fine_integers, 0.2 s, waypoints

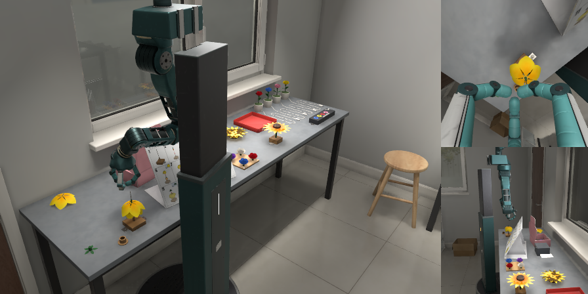R 180 131 182, 5 6 -100, -100 5 -5, 11, tips 0 -14 136, 12 7 136, -12 7 135. Base. Camera -724 1050 996, 41 -79 -46, -89 -46 0
17983,13112,18202,-21167,22159,112,1138,0,-1437,13623,1200,693,13565,-1190,687,13548,0,0,0

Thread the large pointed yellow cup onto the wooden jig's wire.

22521,13690,17653,-20025,21409,-109,1433,0,-1524,13687,1350,791,13661,-1346,788,13649,0,-1,0
